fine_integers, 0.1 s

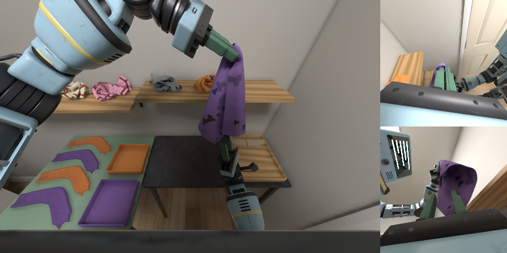R 409 -126 335, 19 31 93, 88 -47 -2, 36. L 429 -92 612, -6 -88 -47, -91 24 -33, 2. Base. Head 0 42. Camera 111 0 679, 74 0 -67, 0 -100 0
40910,-12590,33512,-3896,-2037,-20252,3568,42905,-9159,61173,12105,-19252,11036,194,0,0,0,8,7330

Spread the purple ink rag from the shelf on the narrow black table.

40908,-12290,34912,-3908,-2029,-20248,3568,42884,-9145,61191,12096,-19257,11035,343,-6,3,0,8,7325
